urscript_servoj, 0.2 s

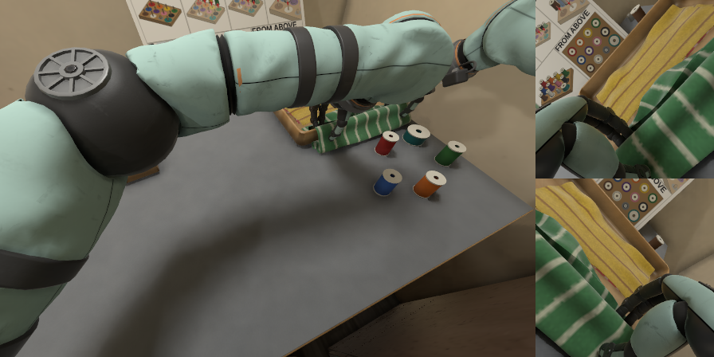R joints 102 77 -65 80 112 -71 25, 716 -296 36, -1 0 -100, 92 40 -1, 30, tips 12 18 104, 18 61 105, 3 61 105. L joints 132 12 -84 59 107 -113 135, 641 -122 36, 1 0 -100, -91 -41 -1, 30, tips 12 -18 104, 17 -61 105, 4 -61 105. Torso joints 53. Base. Head 0 28. Camera 305 -2 314, 60 0 -80, 0 -100 0
servoj([1.7889, 1.3365, -1.1304, 1.3991, 1.9558, -1.2350, 0.4302]) # right
rq_move(159) # right
set_thumb([0.012, 0.018, 0.104]) # right
set_index([0.018, 0.061, 0.105]) # right
set_middle([0.003, 0.061, 0.105]) # right
servoj([2.2973, 0.2127, -1.4628, 1.0258, 1.8751, -1.9759, 2.3538]) # left
rq_move(159) # left
set_thumb([0.012, -0.018, 0.104]) # left
set_index([0.017, -0.061, 0.105]) # left
set_middle([0.004, -0.061, 0.105]) # left
set_torso([0.053])
set_base([0.000, 0.000, 0.0000])
set_head([-0.0003, 0.4888])

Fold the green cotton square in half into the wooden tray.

servoj([1.7723, 1.3385, -1.1288, 1.4095, 1.9375, -1.2088, 0.4268]) # right
set_thumb([0.013, 0.018, 0.104]) # right
servoj([2.2871, 0.2115, -1.4672, 1.0331, 1.8648, -1.9676, 2.3596]) # left
set_thumb([0.013, -0.018, 0.104]) # left
